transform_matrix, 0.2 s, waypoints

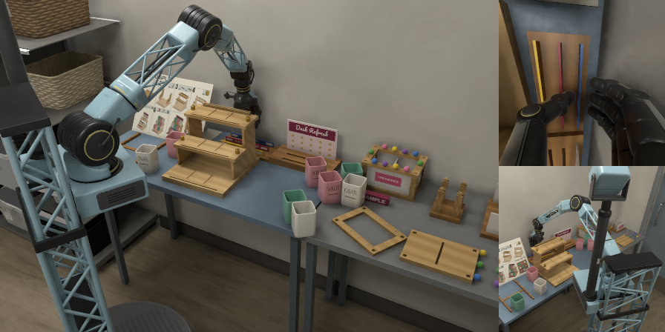R 811 368 95, 10 6 -99, 89 45 12, 23, tips 0 -24 176, 30 23 178, 0 22 178, -30 22 178. Base. Camera -137 -1249 1020, 43 74 -52, 85 -52 -3
matrix: -0.450 0.887 0.102 0.811 0.893 0.446 0.057 0.368 0.005 0.116 -0.993 0.095; gripper: 0.023; thumb: 0.000 -0.024 0.176; index: 0.030 0.023 0.178; middle: 0.000 0.022 0.178; ring: -0.030 0.022 0.178
base: 0.000 0.000 0.000

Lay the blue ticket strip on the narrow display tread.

matrix: -0.450 0.887 0.106 0.811 0.893 0.446 0.060 0.367 0.006 0.122 -0.993 0.080; index: 0.030 0.022 0.179; ring: -0.030 0.023 0.178
